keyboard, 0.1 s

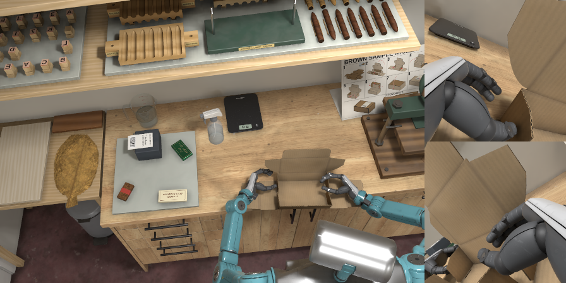R 336 1601 769, -99 11 0, -2 -14 99, 15, tips 21 35 123, 21 65 125, 7 66 125. L 125 1635 821, 90 37 22, 24 0 -97, 48, tips 15 -16 124, 22 -79 126, 4 -78 126. Base. Camera 1676, -7 84 53, 100 8 0

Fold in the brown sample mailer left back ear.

R> z6 L> d7 w3 x10
